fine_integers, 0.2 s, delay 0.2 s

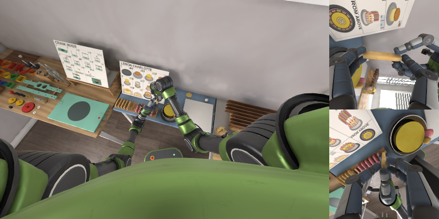R 527 -14 207, 0 0 -100, -76 -65 0, 14, tips 0 -16 146, 12 14 147, -12 15 147. L 521 -6 170, 66 -75 -2, 1 -2 100, 79, tips 0 48 145, 12 -48 147, -12 -48 146. Base. Camera 93 -8 933, 41 -6 -91, -14 -99 0
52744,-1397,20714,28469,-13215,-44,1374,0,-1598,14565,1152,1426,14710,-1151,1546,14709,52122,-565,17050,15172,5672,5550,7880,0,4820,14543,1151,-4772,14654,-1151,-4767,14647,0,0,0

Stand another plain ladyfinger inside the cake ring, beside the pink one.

52741,-1399,20720,28469,-13217,-43,0,0,-1076,14488,1151,868,14640,-1152,976,14631,52123,-579,17034,15172,5673,5548,6424,0,4462,14550,1151,-4506,14666,-1152,-4537,14657,-2,-8,0
